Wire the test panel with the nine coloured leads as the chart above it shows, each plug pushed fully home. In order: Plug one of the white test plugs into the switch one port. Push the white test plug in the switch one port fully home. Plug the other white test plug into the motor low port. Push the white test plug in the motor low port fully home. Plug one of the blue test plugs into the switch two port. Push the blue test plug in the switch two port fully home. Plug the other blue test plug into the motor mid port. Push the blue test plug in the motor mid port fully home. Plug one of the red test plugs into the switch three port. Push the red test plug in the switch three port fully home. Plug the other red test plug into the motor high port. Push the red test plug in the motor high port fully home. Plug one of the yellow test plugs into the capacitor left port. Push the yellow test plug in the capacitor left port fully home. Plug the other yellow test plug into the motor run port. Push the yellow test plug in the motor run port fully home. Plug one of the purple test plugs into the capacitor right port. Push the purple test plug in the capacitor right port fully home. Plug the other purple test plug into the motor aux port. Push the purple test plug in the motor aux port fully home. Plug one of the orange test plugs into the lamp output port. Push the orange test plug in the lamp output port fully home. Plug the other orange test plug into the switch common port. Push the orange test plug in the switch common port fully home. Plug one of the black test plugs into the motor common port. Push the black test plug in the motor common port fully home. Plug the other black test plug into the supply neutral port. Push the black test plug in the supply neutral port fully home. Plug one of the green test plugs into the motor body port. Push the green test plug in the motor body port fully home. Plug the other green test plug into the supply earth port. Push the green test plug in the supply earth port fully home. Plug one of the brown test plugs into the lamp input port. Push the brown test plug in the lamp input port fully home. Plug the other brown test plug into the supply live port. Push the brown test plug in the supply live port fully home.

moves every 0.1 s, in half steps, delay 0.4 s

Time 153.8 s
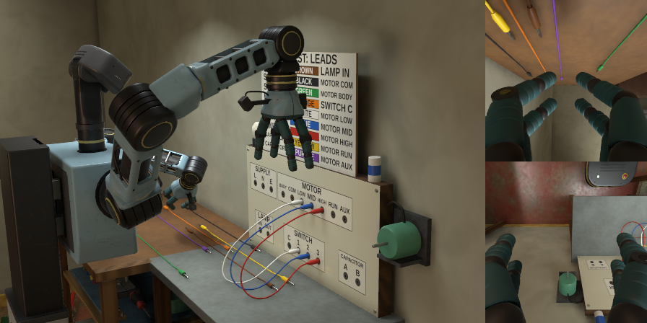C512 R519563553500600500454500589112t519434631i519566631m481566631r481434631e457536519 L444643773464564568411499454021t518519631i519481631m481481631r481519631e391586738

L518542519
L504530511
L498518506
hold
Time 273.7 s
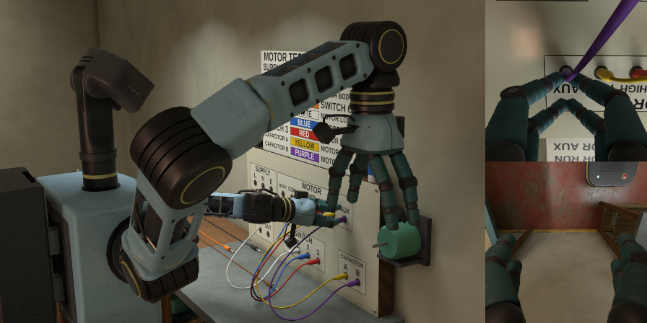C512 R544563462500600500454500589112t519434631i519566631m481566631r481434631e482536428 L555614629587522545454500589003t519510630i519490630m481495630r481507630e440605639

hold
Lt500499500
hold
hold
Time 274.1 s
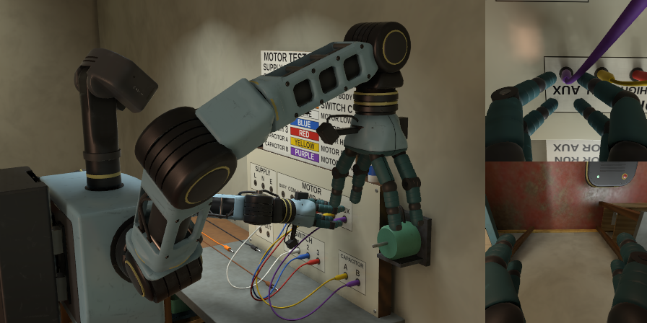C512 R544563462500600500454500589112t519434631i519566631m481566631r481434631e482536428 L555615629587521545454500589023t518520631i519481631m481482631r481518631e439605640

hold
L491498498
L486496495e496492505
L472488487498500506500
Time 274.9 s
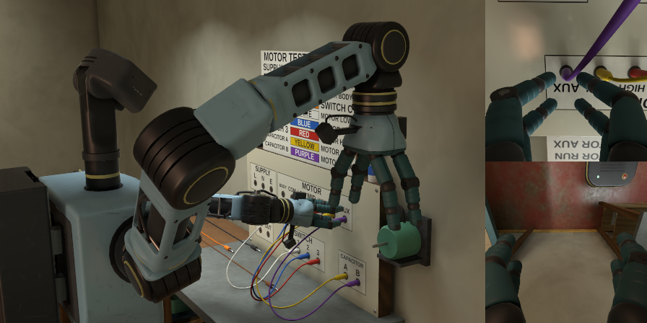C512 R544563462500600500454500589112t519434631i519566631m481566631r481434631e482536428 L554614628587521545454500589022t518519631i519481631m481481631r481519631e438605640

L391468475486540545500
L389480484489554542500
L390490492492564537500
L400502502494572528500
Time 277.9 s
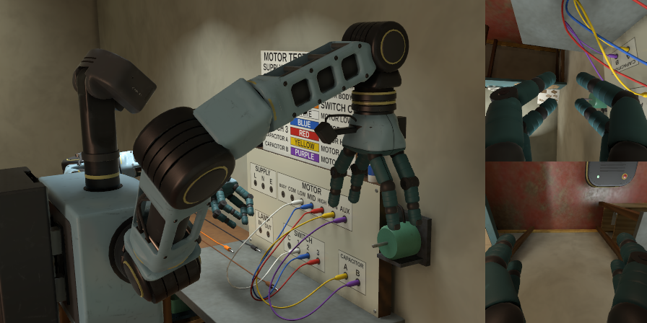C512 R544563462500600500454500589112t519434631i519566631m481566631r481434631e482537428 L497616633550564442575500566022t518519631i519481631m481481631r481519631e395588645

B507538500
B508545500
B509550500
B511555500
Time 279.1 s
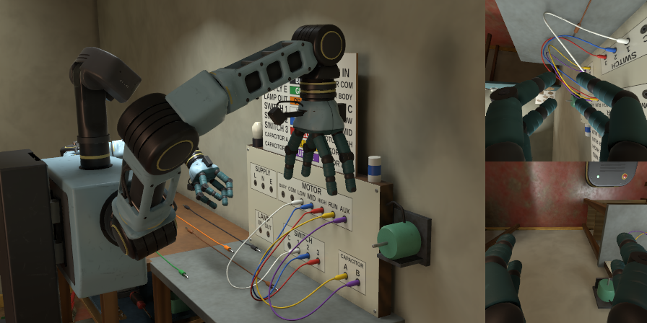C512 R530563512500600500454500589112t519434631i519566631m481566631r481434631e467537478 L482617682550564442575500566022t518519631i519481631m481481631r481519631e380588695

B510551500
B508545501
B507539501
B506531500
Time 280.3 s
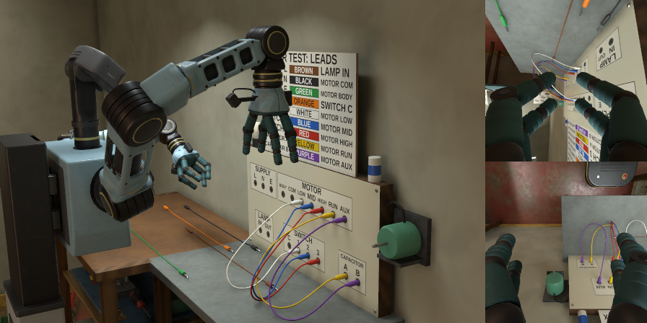C512 R513562566500600500454500589112t519434631i519566631m481566631r481434631e451537531 L465617737551564442575500566022t518519631i519481631m481481631r481519631e364588748

hold
hold
hold
R497504498 L498504499
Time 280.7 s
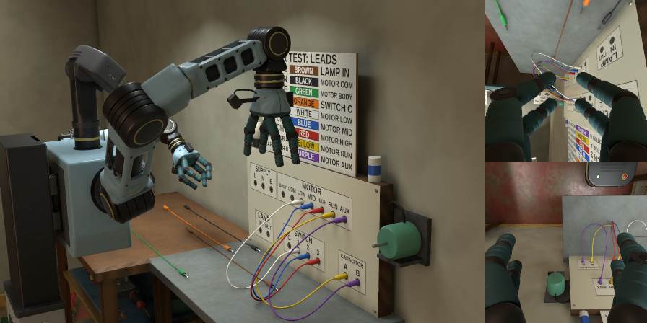C512 R513563565500600500454500589112t519434631i519566631m481566631r481434631e451537531 L466616736550564442575500566022t518519631i519481631m481481631r481519631e364588748

R498516499e502518501 L498516499e502518501
R498536499e502536501 L498536499e502538501
R498552499e502552501 L498552499e500552500
R498562499e501558498 L498560499e500558500
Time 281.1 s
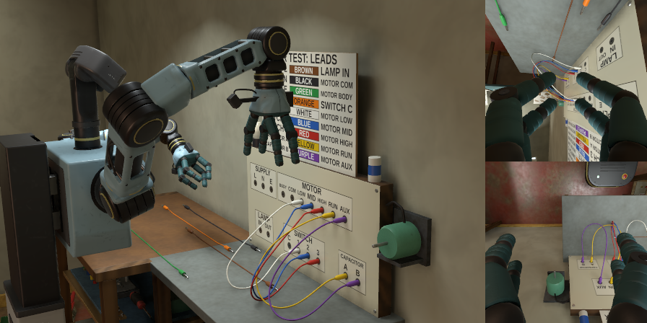C512 R513563566500600500454500589112t519434631i519566631m481566631r481434631e451537531 L466616736550564442575500566022t518519631i519481631m481481631r481519631e364588748

R498562499e500558497 L498560499e500558500
R497554498e500554500 L498552499e500554500
R497536498e502542504 L498536499e502544501
hold
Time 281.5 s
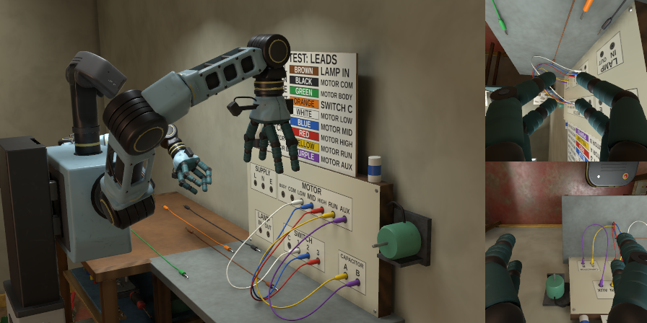C512 R513568566500600500454500589112t519434631i519566631m481566631r481434631e451541531 L466622736550564442575500566022t518519631i519481631m481481631r481519631e364593748

hold
hold
hold
L503510500
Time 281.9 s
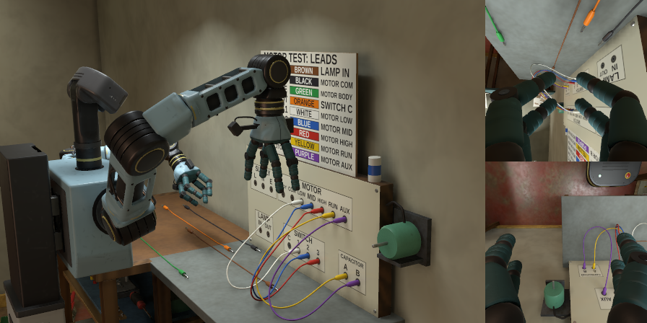C512 R513577566500600500454500589112t519434631i519566631m481566631r481434631e451550531 L466631736550564442575500566022t518519631i519481631m481481631r481519631e364602748

L509522502
L522542504500502500500
L531560506
L538574509
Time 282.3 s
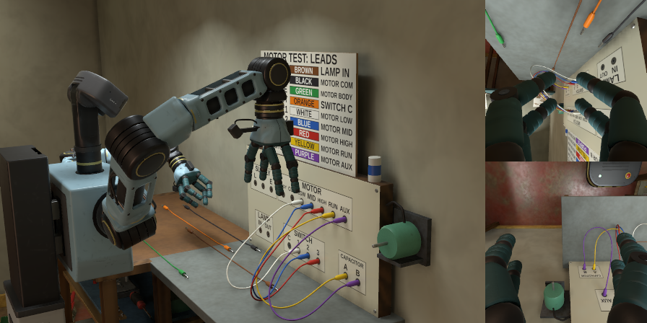C512 R513577565500600500454500589112t519434631i519566631m481566631r481434631e451551531 L466631736550564442575500566022t518519631i519481631m481481631r481519631e364603748

L541582509
L543582510503502500500
L540580510
L532564507
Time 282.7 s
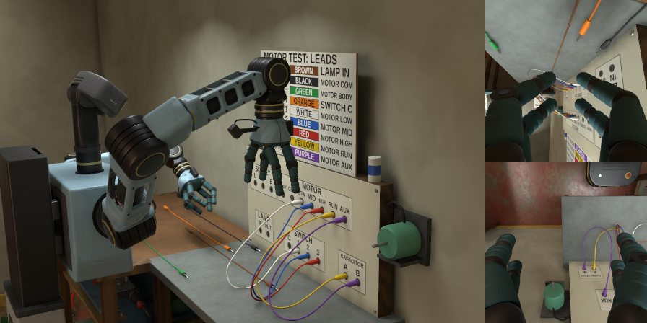C512 R513578565500600500454500589112t519434631i519566631m481566631r481434631e451552531 L470639737550564441576501565022t518519631i519481631m481481631r481519631e367605749

L522546504
L512526501
hold
hold
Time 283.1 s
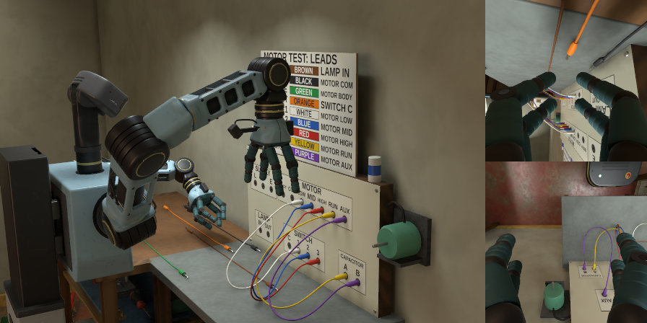C512 R513578566500600500454500589112t519434631i519566631m481566631r481434631e451552531 L477652739549564441577501564022t518519631i519481631m481481631r481519631e376610750

hold
hold
L506506492
L512514484500498500500
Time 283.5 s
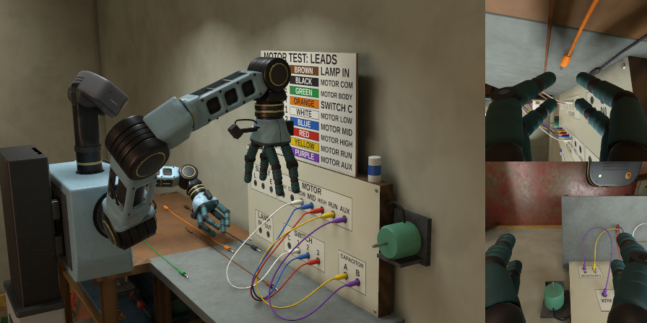C512 R513578565500600500454500589112t519434631i519566631m481566631r481434631e451552531 L479657739549564441577500564022t518519631i519481631m481481631r481519631e379613749

L522528471500496500500
R498500499 L529538465500494500500
L528542466500494500500
L521540473t500496500i500504500m500504500r500497500
L509530484t500497499i500504499m500505499r500495498
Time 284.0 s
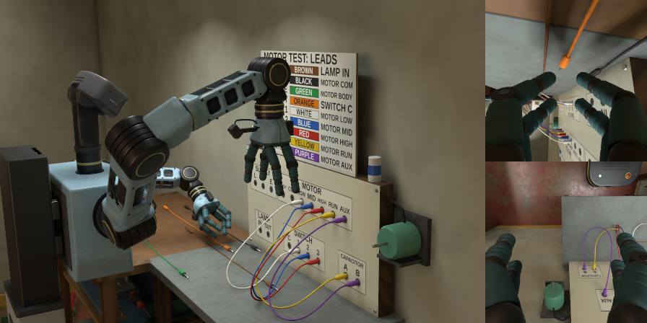C512 R513578565500600500454500589112t519434631i519566631m481566631r481434631e451552531 L480658738549564442576500565022t518519631i519481631m481481631r481519631e380614749

L503520492t500497500i500503500m500503500r500497500
L500512497t500497499i500504499m500504499r500495499
Lt500501501i500499501m500499501r500501501
Lt500497499i500505499m500505499r500496499
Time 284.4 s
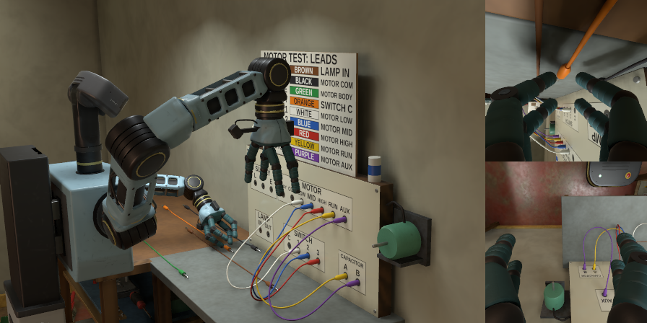C512 R513578565500600500454500589112t519434631i519566631m481566631r481434631e451552531 L485665733551564443575501567019t518517631i519482631m481482631r481518631e383617749

Lt500494498i500509497m500509497r500491497
Lt500491497i500514495m500514495r500487495
L500502500m500511495r500489495
L500496500t500494498i500513496m500508497r500493497
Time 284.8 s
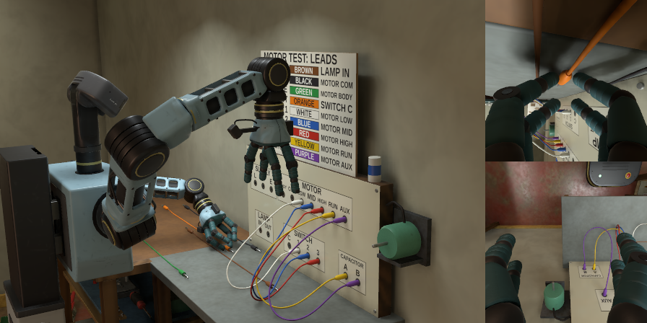C512 R513578565500600500454500589112t519434631i519566631m481566631r481434631e451552531 L485667732551564443574500567015t518515631i519484630m481485631r481514631e383618748

L500490500t500494498
L500478500e498486503
L498466499t500496498i500508497m500502499r500498499
L496458499t500498500i500504499m500498501r500501501
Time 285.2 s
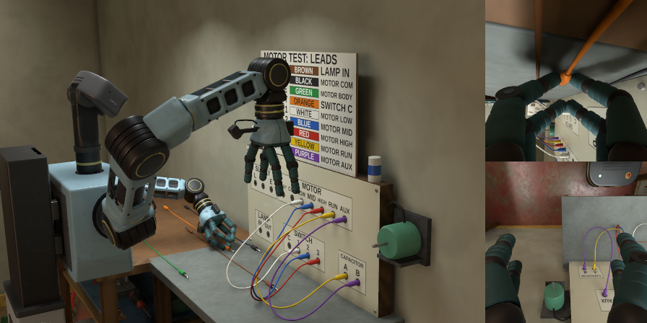C512 R513578565500600500454500589112t519434631i519566631m481566631r481434631e451552531 L485667732551564443574501567008t518511629i519487630m481494628r481506628e383618748

L496458499
L498464499
L498474499t500496499i500505498m500501500r500499500
L500484500
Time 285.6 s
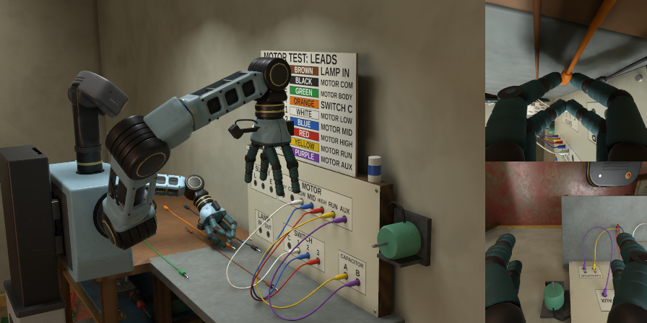C512 R513578566500600500454500589112t519434631i519566631m481566631r481434631e451552531 L485663732551565443574500567008t518512630i519488630m481494628r481507628e383616749

hold
hold
hold
L498498499
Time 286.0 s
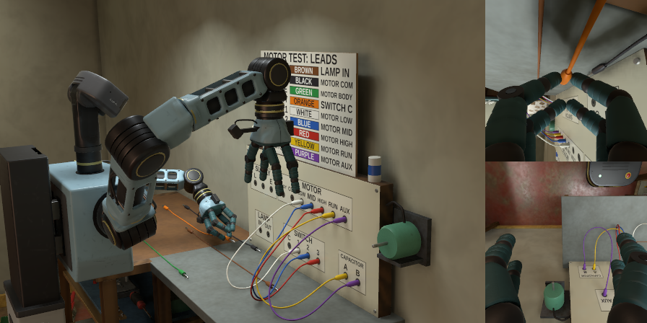C512 R513578566500600500454500589112t519434631i519566631m481566631r481434631e451552531 L485658732551565443574500567008t518512630i519487631m481493629r481508629e382614749

hold
L496496495500494500500
L494492488500486500500
L494488478500472500500
L497482468502456501500
L503482460502440501500
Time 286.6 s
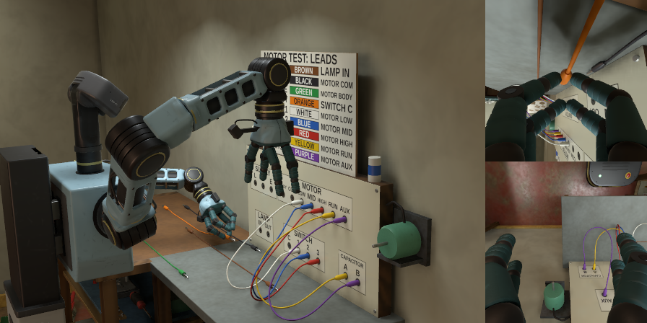C512 R513578566500600500454500589112t519434631i519566631m481566631r481434631e451552531 L485657732551564443574500567008t518512630i519487631m481493629r481508629e382614749

L511482453502428501500
L516482449500422500500
L518482446498420499500t500496499i500507498m500502500r500498500
L521482446500420497500i500509497m500504499r500496499
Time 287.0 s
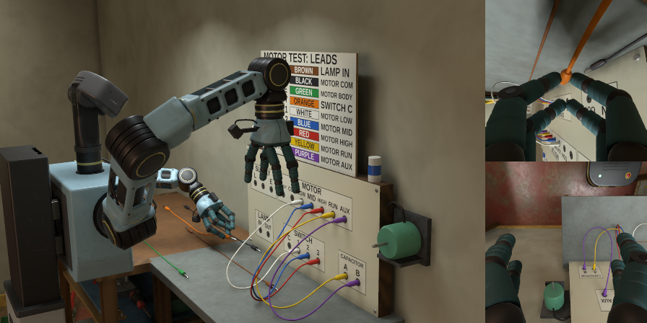C512 R513578566500600500454500589112t519434631i519566631m481566631r481434631e451552531 L485656729560566454561500579008t518512630i519487631m481493629r481508629e377612749

L523482450500418497500t500494498i500510496m500505498r500495498
L525480454501416496500t500493497i500511496m500506497r500494497e595538494
L526480457501414496500t500492496i500512495m500507496r500493496e622540485
L525482461501416496500t500491496i500513494m500508496r500492496
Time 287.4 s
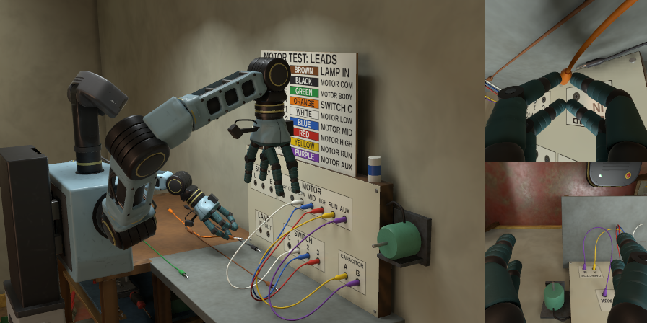C512 R513578565500600500454500589112t519434631i519566631m481566631r481434631e451552531 L488654721572567484522500598008t518512630i519488631m481493629r481507629e374610749

L525484464501422498500
L528490473500436500500i500514494m500508496r500492496
L532498487502452501500
L536504502502470501500
